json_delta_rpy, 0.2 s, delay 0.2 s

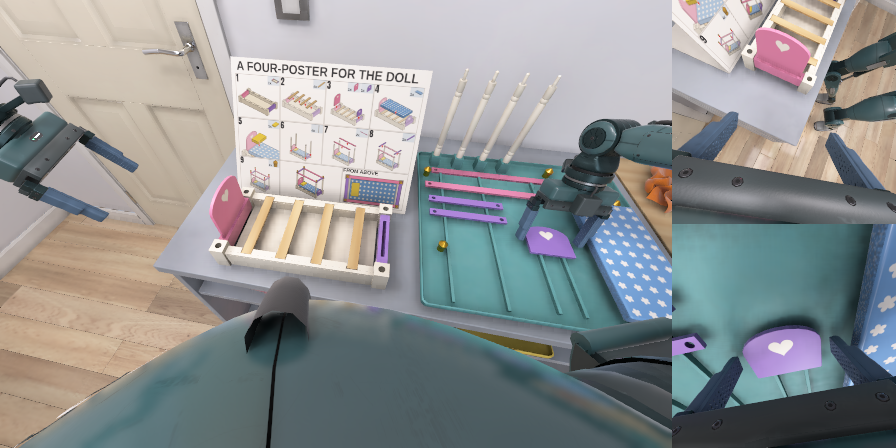R 353 -516 26, -32 10 -94, -32 -95 0, 107. L 485 311 172, -6 -57 -82, -99 11 0, 107. Base. Head -9 52. Camera 103 -12 491, 61 -10 -79, -16 -99 0

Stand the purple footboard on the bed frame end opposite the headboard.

{"right": {"position": {"x": 0.2, "y": 0.1, "z": -0.5}}}
